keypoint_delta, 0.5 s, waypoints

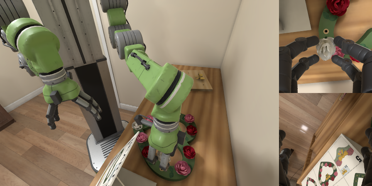R -243 307 307, 1 100 -1, 98 -1 18, 126, tips 18 -74 147, 18 74 147, -18 74 147, -18 -74 147. L 42 392 206, 0 100 0, 54 0 84, 23, tips 19 20 145, 18 -18 145, -18 -19 146, -18 19 145. Base. Camera 512, -5 58 81, 100 8 0

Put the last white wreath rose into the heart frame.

R500500500 L497530502492500488509500514t500497499i500505499m500505499r500495499 B500500500
